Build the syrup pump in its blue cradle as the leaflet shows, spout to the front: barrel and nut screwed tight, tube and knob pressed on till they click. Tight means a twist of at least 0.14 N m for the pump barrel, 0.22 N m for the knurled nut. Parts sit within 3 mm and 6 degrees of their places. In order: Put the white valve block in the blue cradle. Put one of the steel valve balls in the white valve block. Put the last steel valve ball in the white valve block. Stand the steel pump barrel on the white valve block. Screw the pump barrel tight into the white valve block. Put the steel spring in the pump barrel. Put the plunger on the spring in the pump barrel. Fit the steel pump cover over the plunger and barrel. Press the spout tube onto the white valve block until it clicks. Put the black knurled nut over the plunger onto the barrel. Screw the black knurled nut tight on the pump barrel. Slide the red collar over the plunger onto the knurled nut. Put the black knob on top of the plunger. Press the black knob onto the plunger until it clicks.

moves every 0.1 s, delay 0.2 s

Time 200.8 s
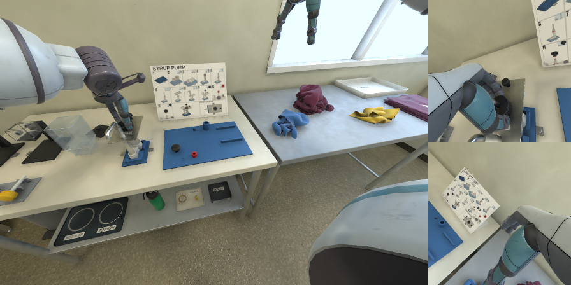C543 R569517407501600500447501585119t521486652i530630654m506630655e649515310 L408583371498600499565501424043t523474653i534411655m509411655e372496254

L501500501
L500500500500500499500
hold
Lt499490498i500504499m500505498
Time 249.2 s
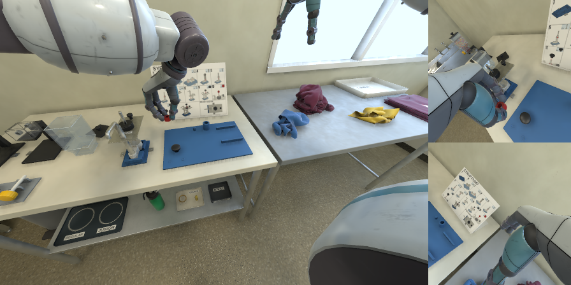C543 R569517407501600500447501585119t521486652i530630654m506630655e649515310 L451566363501600500597499478013t522459653i533425654m509426655e398494277

L450485509
L449490509
L449494509e481501483
L450496509e483501484
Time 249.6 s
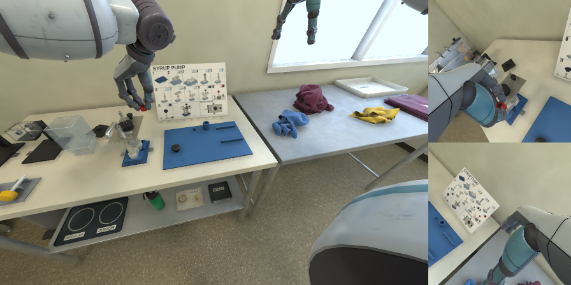C543 R569517407501600500447501585119t521486652i530630654m506630655e649515310 L433559367501600500597499478013t522459653i533425654m509426655e391492271

L454497508e485503487
L462500507e488505491
L475509505e492507496
L488516503
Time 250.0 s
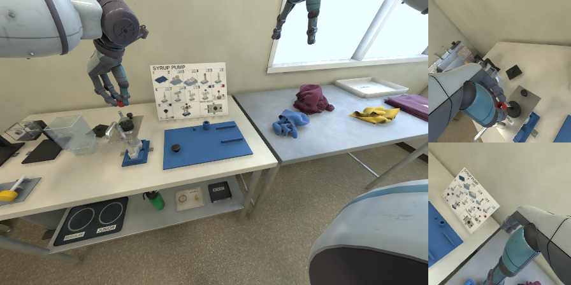C543 R569517407501600500447501585119t521486652i530630654m506630655e649515310 L413558370501600499597499478013t522459653i533425654m509426655e384493265

L496512501
hold
hold
hold
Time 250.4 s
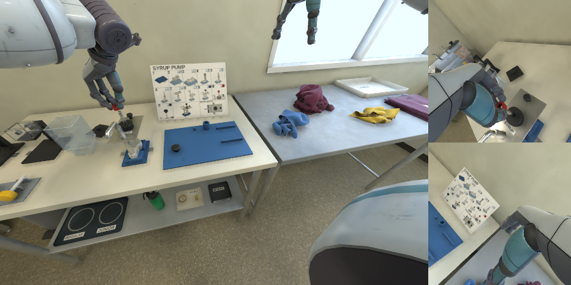C543 R569517407501600499447501585119t521486652i530630654m506630655e649515309 L408562371500600500597499478013t522459653i533425654m509426655e381496264

hold
L505503503498500507500
L509505504496500513500
L509506504495500513500
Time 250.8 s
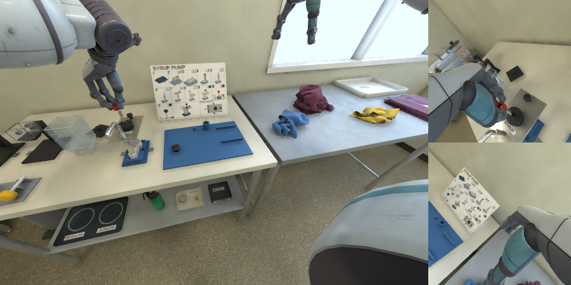C543 R569517407501600500447501585119t521486652i530630654m506630655e649515310 L408562371500600500597500478013t522459653i533425654m509426655e381496264

L505504502496500510500
L501503500497500507500
L499502500
L498502499t499491498i499505499
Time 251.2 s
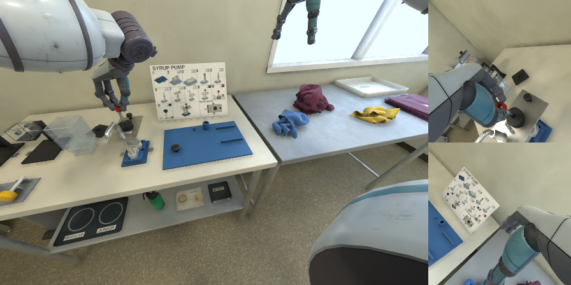C543 R569517407501600499447501585119t521486652i530630654m506630655e649514309 L410564372483598494596515477013t522459653i533425654m509426655e388494270

L498502499
L499502499e500498499
L498502499501500499500t500492498i500503499m500505498e497499497
L498501499502500495500t500493498i500502499m500504498e493500494
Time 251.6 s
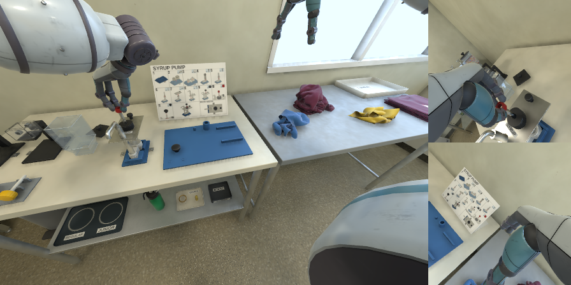C543 R569517407501600500447501585119t521486652i530630654m506630655e649514310 L409565372481598493596517477013t521460653i533426655m509426655e390495271

L497501499503500492500
L497502499504500491500
L497503499504500491500
L498502499503500492500
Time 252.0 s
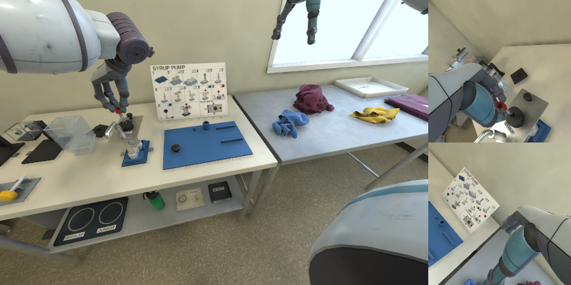C543 R569517407501600499447501585119t521486652i530630654m506630655e649515310 L409566372489599496597510477014t521460653i534426654m509426655e387495269

L499504499502500493500
L500512500502500496500
L500520500
L499523500
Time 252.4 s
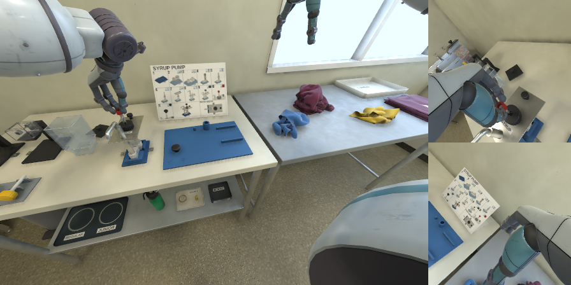C543 R569517407501600500447501585119t521486652i530630654m506630655e649515310 L408567371499600500597501478014t521460653i534426654m509426655e382498265

L499521500e499508503
L500516500
L501509500
L500505500
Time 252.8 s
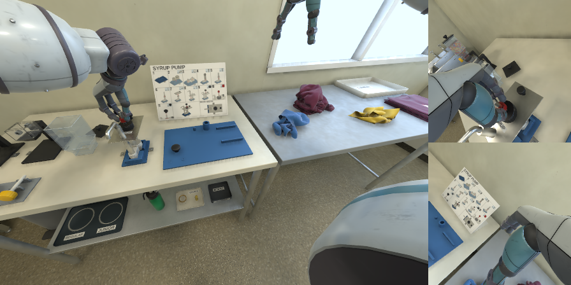C543 R569517407501600500447501585119t521486652i530630654m506630655e649515310 L408576371500600501597500478014t521460653i534426654m509426655e380502266

L500503500
hold
hold
hold
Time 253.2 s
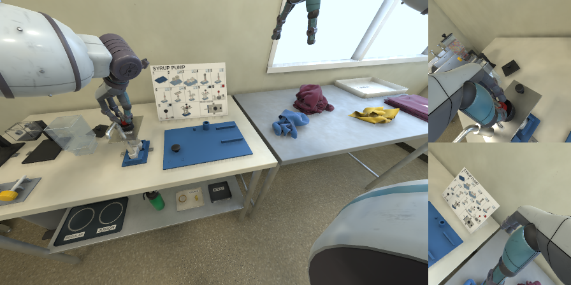C543 R569517407501600500447501585119t521486652i530630654m506630655e649515310 L408578371500600501597501478013t521460653i534426654m509426654e380504266

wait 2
L500501500
Lt501493498i499503499m500504499
hold
Lt501492498m500505499
Li499504499m500505498
Lt501493498i500503499m500504498
Lt500498500i500501500m500501500
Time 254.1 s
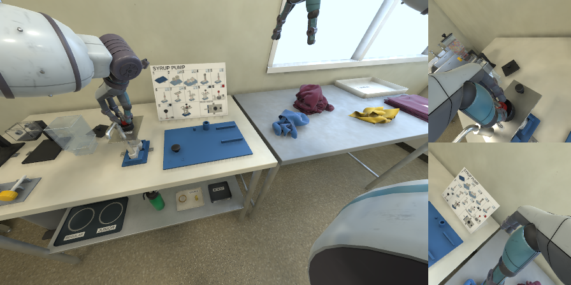C543 R569517407501600500447501585119t521486652i530630654m506630655e649515310 L408578371500600501597501478013t521460653i533426654m509426655e380504266

Lt499500500i500499500m500499500
Lt500501500m500499500
Li500499500m500499500
Lt500501500i500499500m500498500
Lt500503500i500496500m500496500
Lt500507500i500492500m500491500
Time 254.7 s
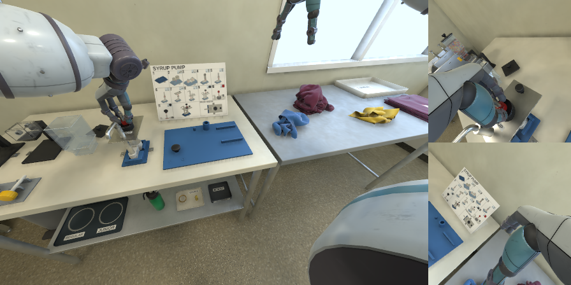C543 R569517407501600500447501585119t521486652i530630654m506630655e649515310 L408579371500600501597501478017t521462654i533424654m509425655e380504266

Lt500509500i500489500m500489500
Lt500510500i500489500m500489500
Lt500509500i500491500m500491500
hold
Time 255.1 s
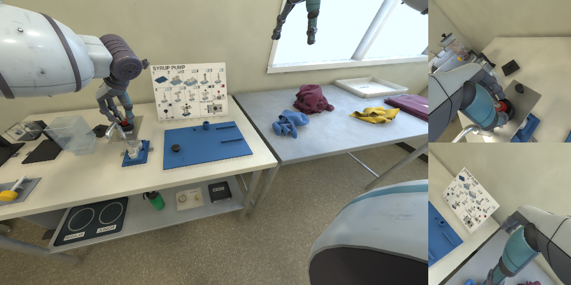C543 R569517407501600500447501585119t521486652i530630654m506630655e649515310 L408579371500600501597501478034t521469654i533415654m509415655e380504266

hold
hold
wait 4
L500498499
L500488499
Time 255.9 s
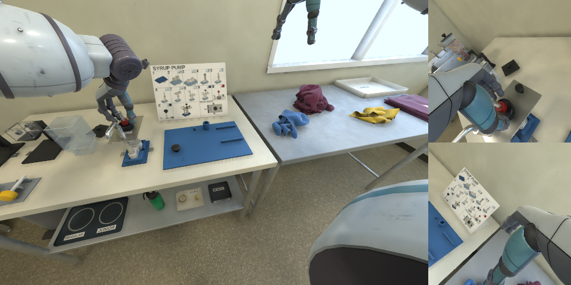C543 R569517407501600500447501585119t521486652i530630654m506630655e649515310 L408579371500600501597501478048t521476654i534408654m509408655e380504266

L500475500
L501463500e504481495
L505459499e506478495
L522468497e511482502
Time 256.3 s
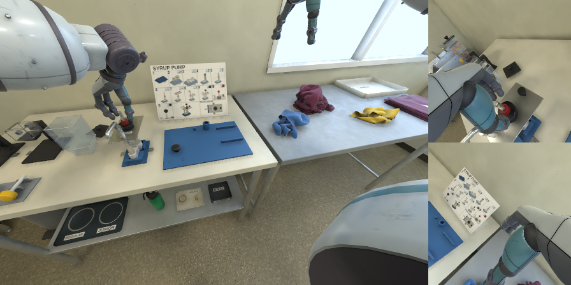C543 R569517407501600499447501585119t521486652i530630654m506630655e649515310 L408572371500600501598500478048t521476654i534408654m509408655e380502265

L540483496e517488511
L551497496499500500500e521493517
L554506496e522497519
L553516495e522503521
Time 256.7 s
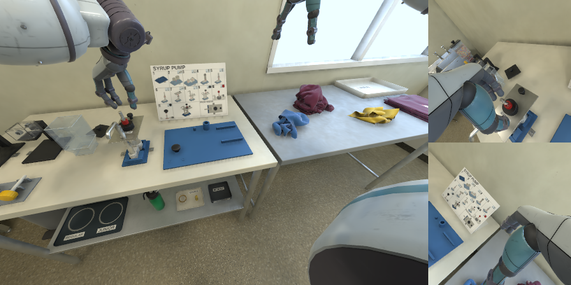C543 R569517407501600500447501585119t521486652i530630654m506630655e649515310 L420561370500600501598500478048t521476654i534408654m509407655e384494266

L549522495e521507521
L544530495e519512521
L539537496e517517521
L531545497e515521520
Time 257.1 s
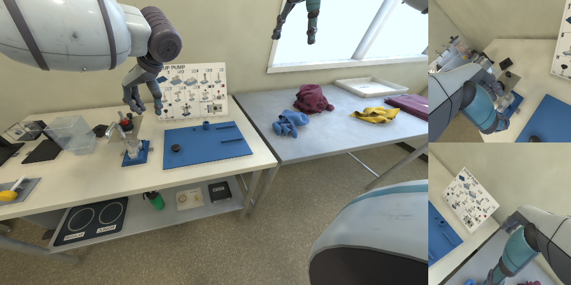C543 R569517407501600499447501585119t521486652i530630654m506630655e649514310 L441567368500600501598501478048t521476654i534408654m509407655e393495274

L523548498e511524517
L514547498e506525513
L508541499e503524510
L503534499e502518507
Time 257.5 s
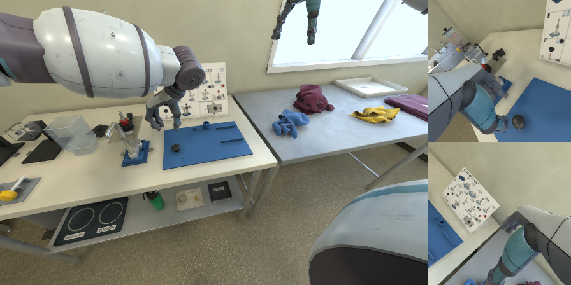C543 R569517407501600499447501585119t521486652i530630654m506630655e649514310 L453586366500600500597500478048t521476654i534408654m509407655e400503283

L502527500
L501515500
hold
hold
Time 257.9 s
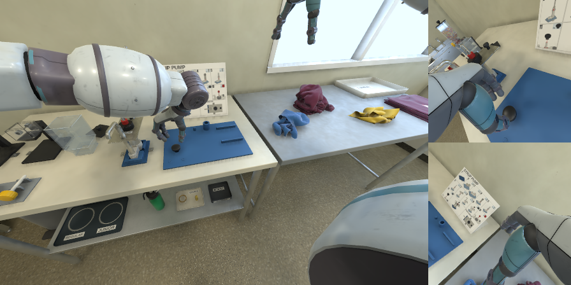C543 R569517407501600500447501585119t521486652i530630654m506630655e649515310 L455600366500600500598500478048t521476654i534408654m509407655e402511286

hold
L500500500
hold
L500505500
L500513500
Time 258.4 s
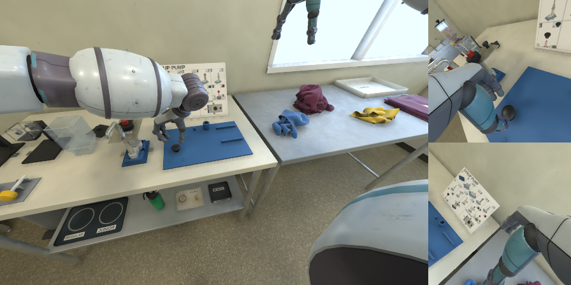C543 R569517407501600500447501585119t521486652i530630654m506630655e649515310 L455600366500600500598500478048t521476654i534408654m509407655e401512287

L501519500
L501521500
L500519500e502508503
L499515500
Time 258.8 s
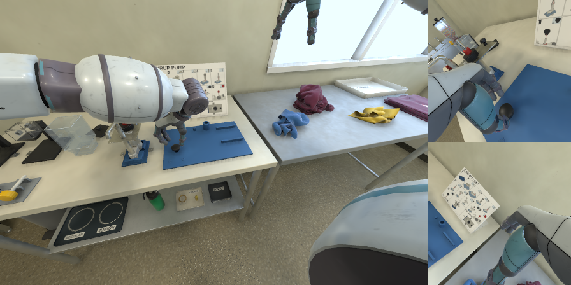C543 R569517407501600500447501585119t521486652i530630654m506630655e649515310 L455606366500600500598500478048t521476654i534408654m509407655e402517288

L500510500
hold
hold
hold
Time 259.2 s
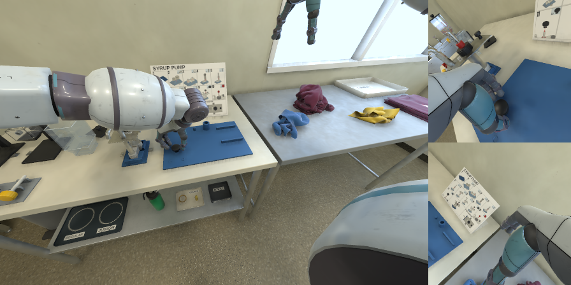C543 R569517407501600500447501585119t521486652i530630654m506630655e649515310 L455611366500600500598500478048t521476654i534408654m509407655e402518288

hold
Lt500496500i500501500m500502500
Lt500492500i500505500m500506500
hold
Lt500494500i500505500m500506500
Lt500499500i500505500m500502500
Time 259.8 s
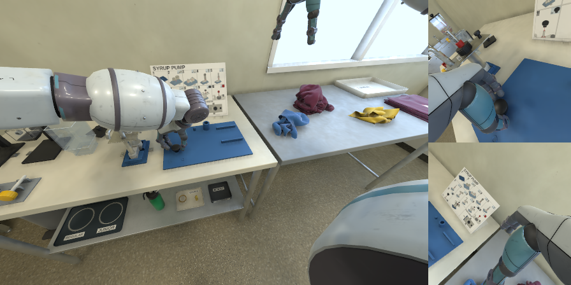C543 R569517407501600500447501585119t521486652i530630654m506630655e649515310 L455612366500600500597500478043t521473654i533410654m509410655e402519288

Lm500500499
Lt500496499i500501500m500503499
Lt501488497i500502499m500506498
Lt501485497i499504499m500507499
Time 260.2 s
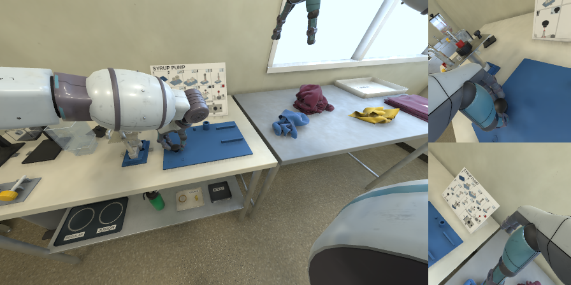C543 R569517407501600500447501585119t521486652i530630654m506630655e649515310 L455612366500600500597500478036t521471654i534415655m509413655e402519288

Li499505499m500507498
Li499506499
Lm500508497
Lt501487497
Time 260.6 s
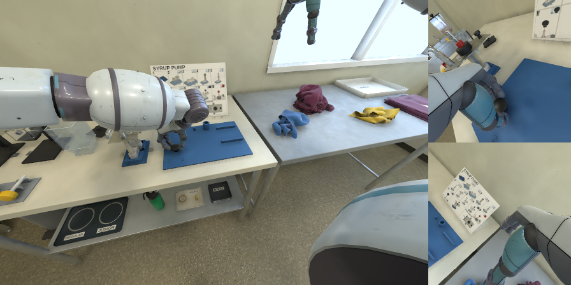C543 R569517407501600500447501585119t521486652i530630654m506630655e649515310 L455612366500600500597500478033t522468653i534414655m509413655e402519288

hold
Lt501486497
L500498500m499508498
L500488500t501485496i499506498
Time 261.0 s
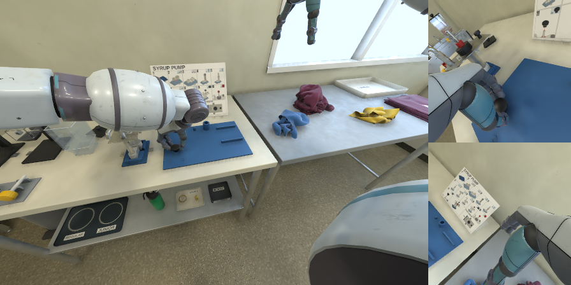C543 R569517407501600500447501585119t521486652i530630654m506630655e649515310 L455612366500600500597500478033t522468653i534415655m509414654e402519288

L499475500i499507498
L498463500e497478493
L495456500t500485496m500509497e496475491
L493450501e496471489
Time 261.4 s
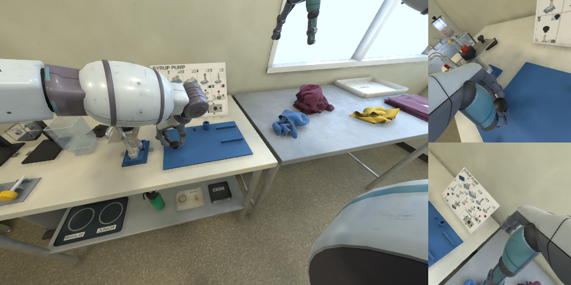C543 R569517407501600499447501585119t521486652i530630654m506630655e649515310 L455603366500600500597500478033t522468653i533415654m509414655e401514287

L489448501t500484496e494472487
L483447502e492473485
L478450502t501483496e490475483
L472454503i499508499e487478481
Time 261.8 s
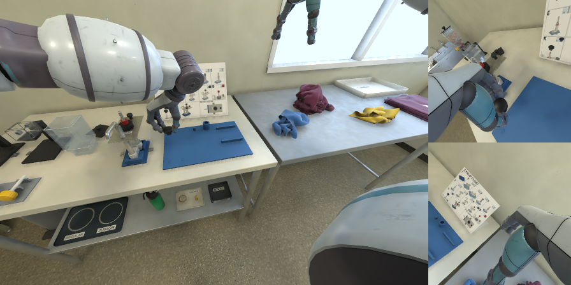C543 R569517407501600499447501585119t521486652i530630654m506630655e649515310 L451584367500600501597500478033t522468653i533415654m509414654e400505283

L465457504e485481480
L458464505e483485479
L454471505e482489479
L450480505e481494480
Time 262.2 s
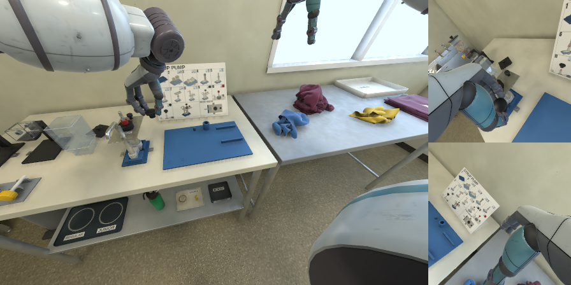C543 R569517407501600500447501585119t521486652i530630654m506630655e649515310 L438564368500600500598500478033t522468653i533415655m509414654e394495275

L449486505500500500500e481498481
L452493505e483501484
L459497505
L473507503
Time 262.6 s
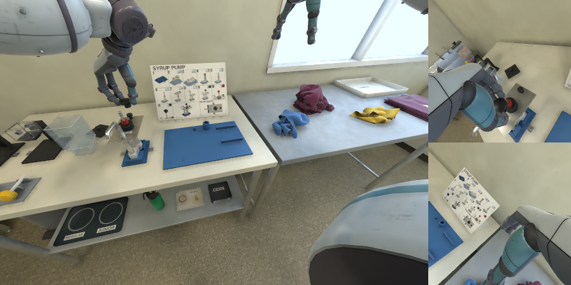C543 R569517407501600500447501585119t521486652i530630654m506630655e649514310 L418556370500600500598499478033t522468653i533415655m509414654e386492267

L487516501
L496513501
hold
hold
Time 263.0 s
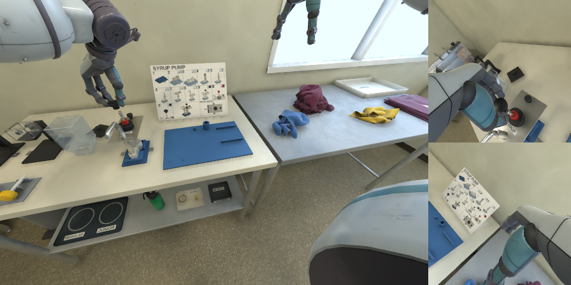C543 R569517407501600500447501585119t521486652i530630654m506630655e649515310 L408560371500600500597500478033t522468653i533415655m509414654e382495264

hold
hold
hold
L505503502497500506500
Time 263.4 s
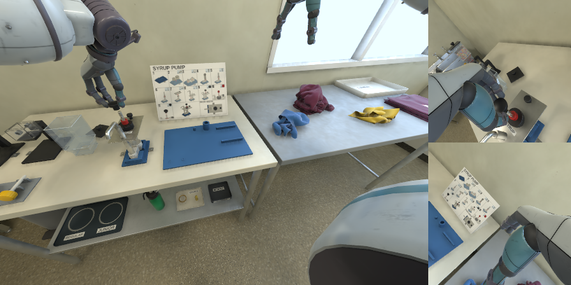C543 R569517407501600500447501585119t521486652i530630654m506630655e649515310 L408560371500600500598500478033t522468653i533415655m509414654e381495264

L510505504495500512500
L511506504495500513500
L506505503496500511500e520494515
L501504501497500507500
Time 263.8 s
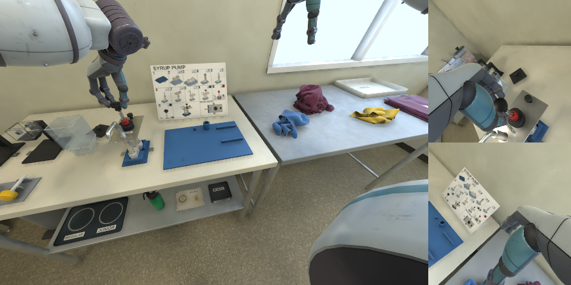C543 R569517407501600500447501585119t521486652i530630654m506630655e649514310 L410562372490599496597509478033t522468653i533415655m509414654e386495268

L499502499498500504500
L498502498
L499502499
L499502500500500499500
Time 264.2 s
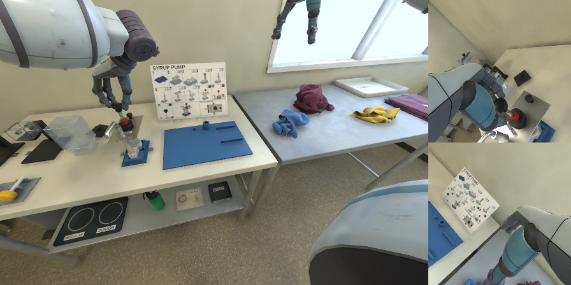C543 R569517407501600499447501585119t521486652i530630654m506630655e649514310 L410563372481598492596517477033t522468653i533415655m509414654e391493272

L498502500501500497500
L497502499502500495500
L496501498503500493500
L496501498504500491500
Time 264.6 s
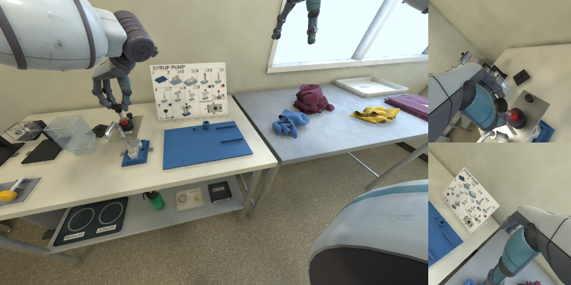C543 R569517407501600499447501585119t521486652i530630654m506630655e649514309 L409563372483598493596515477033t522468653i533415655m509414654e390493271

L497502499504500491500t500483496i499508498
L498503499503500492500
L499502499503500493500
Le494500494
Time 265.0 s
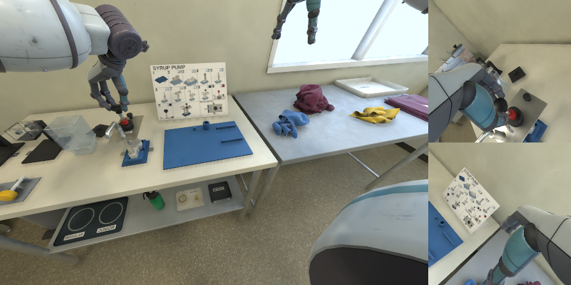C543 R569517407501600500447501585119t521486652i530630654m506630655e649514310 L409564372495600498597504478033t521468653i533415655m509414654e384496267

L499501500
hold
hold
hold
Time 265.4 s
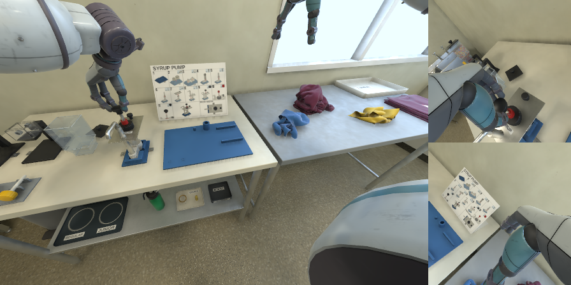C543 R569517407501600500447501585119t521486652i530630654m506630655e649515310 L408565372500600500598500478033t521468653i533415655m509414654e382497265

Lt500487497i499506498m500507498
Lt500496499i500502499m500502499
Lt500501500i500499500m500499500
hold
Li500499500m500499500
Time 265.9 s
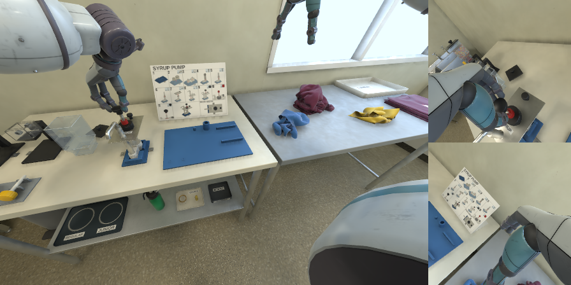C543 R569517407501600500447501585119t521486652i530630654m506630655e649515310 L408565372500600500598500478033t521468653i533415654m509414654e381497265

Lt500501500i500499500m500499500
Lt500503500i500497500m500497500
Lt500507500i500493500m500493500
Li500495500m500495500
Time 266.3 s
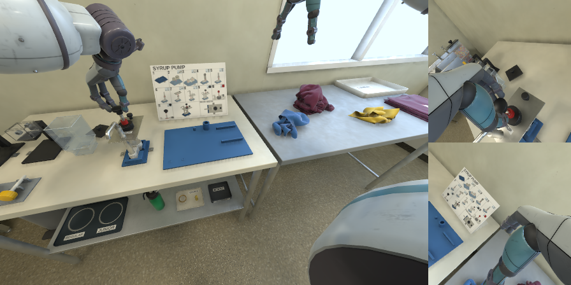C543 R569517407501600500447501585119t521486652i530630654m506630655e649515310 L408565372500600500598500478037t521470653i534413654m509412655e381497265

Lm500498500
Lt501501500m500501500
hold
hold
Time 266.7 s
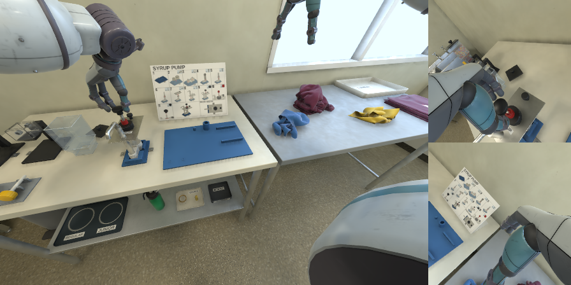C543 R569517407501600500447501585119t521486652i530630654m506630655e649515310 L408565372500600500598500478049t521476653i534408654m509407655e381497265

L500499500
L500498500
L500493500
L500490500
L500492500
hold
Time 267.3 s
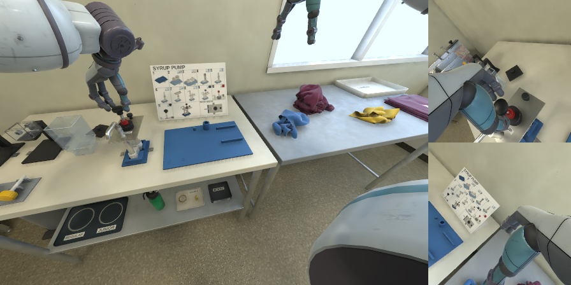C543 R569517407501600499447501585119t521486652i530630654m506630655e649514310 L408563372500600500598500478048t522476653i534408654m509407655e382496264

L500500500500500499500
hold
L500499500t500498500i500501500m500502500
L500495499t500495500i500505500m500506500
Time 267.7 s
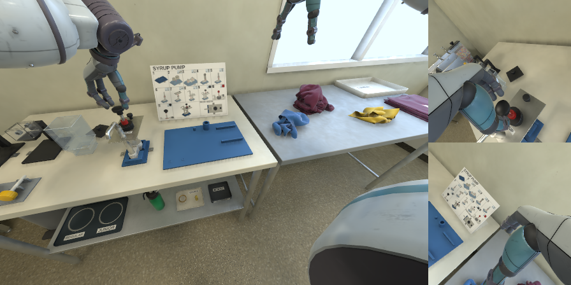C543 R569517407501600500447501585119t521486652i530630654m506630655e649515310 L408562372500600500598500478048t522476653i534408654m509407655e382496264

L499491499t500492500i500508500m500509500
L499492499t500489500i500511500m500510500
L500496500t500489500i500511500m500511500
L500499501t500490500i500511500m500511500
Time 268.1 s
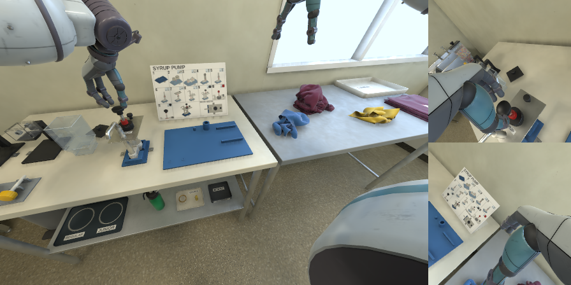C543 R569517407501600500447501585119t521486652i530630654m506630655e649515310 L408560371501600500598499478036t522470653i534414655m509414655e381495264

Lt500491500i500505500m500506500
Lt500497500i500505500m500505500
L500501499i500501500m500501500
Lt500493498i499506499m500506498
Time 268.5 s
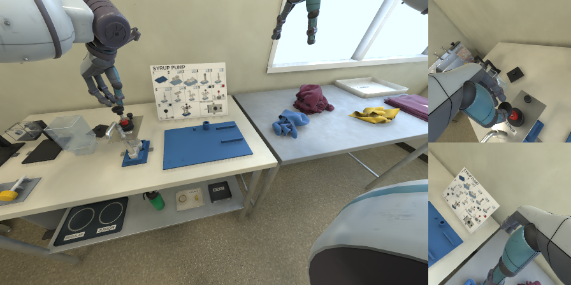C543 R569517407501600500447501585119t521486652i530630654m506630655e649515310 L408559371501600500598499478014t522459653i534425655m509425655e382495264

L500501500t500499500i500502500m500501500
L500502501t500495499i500503499m500503499
L500503500t499502501i500499501m500498501
L500503500i500499500
